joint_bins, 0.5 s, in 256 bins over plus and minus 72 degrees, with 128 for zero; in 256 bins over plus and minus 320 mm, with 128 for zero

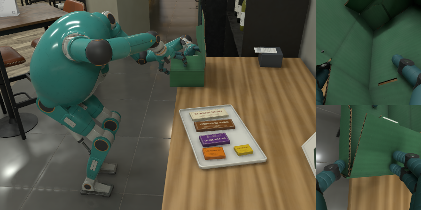R joints 125 88 -87 127 89 -42 58, 520 -117 876, 40 51 -76, 85 9 51, 74, tips 0 -46 146, 12 47 146, -12 43 147. L joints 60 26 9 89 92 -75 -10, 613 88 825, 27 -95 -16, -74 -10 -67, 88, tips 0 48 146, 12 -60 146, -12 -54 147. Torso joints 310. Base. Camera 615 -1523 1487, -12 86 -50, 99 11 -3

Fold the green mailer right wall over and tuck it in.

140 80 119 75 166 62 118 104 128 132 128 128 125 128 128 124 128 128 128 128 129 128 128 129 198 128 128 128 128 128 128 128 128 128 128 128 128 128
